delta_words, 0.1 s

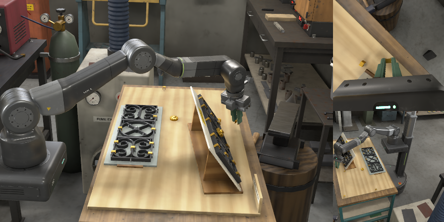R 305 803 1570, 18 96 19, 73 0 -68, 15. Base. Camera 858, 1 44 90, 100 -3 0

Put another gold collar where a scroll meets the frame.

R left 20 up 42 away 7 ccw 3 close 8 B500500500
